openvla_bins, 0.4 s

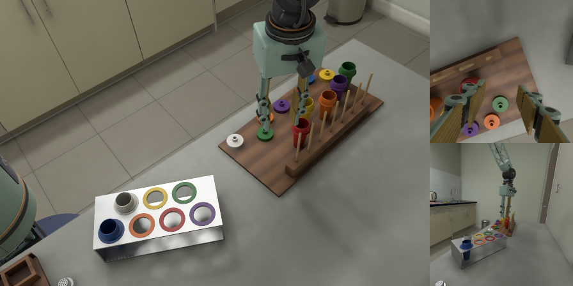R 153 -61 877, 7 62 78, -98 20 -8, 56. Base. Camera 1633, -9 -61 -79

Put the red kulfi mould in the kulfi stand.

169 116 151 126 121 118 81 128 128 128
